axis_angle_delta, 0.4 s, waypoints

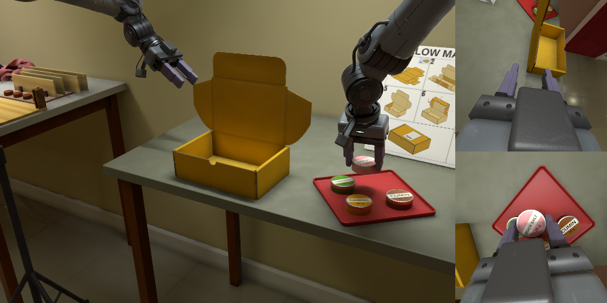R 398 -341 79, 34 -1 -94, 0 -100 1, 54. L 468 168 202, -14 -81 -57, -99 11 9, 48. Base. Camera -557 -537 532, 79 45 -41, 48 -88 -5

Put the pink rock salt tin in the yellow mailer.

right position: -4.8 8.2 2.2; rotation: 0.00 -0.22 -0.97 0.8; gripper: 4.9
left position: 0.0 0.1 0.0; rotation: 0.38 -0.08 0.92 0.9
base: 0.0 0.1 0.0
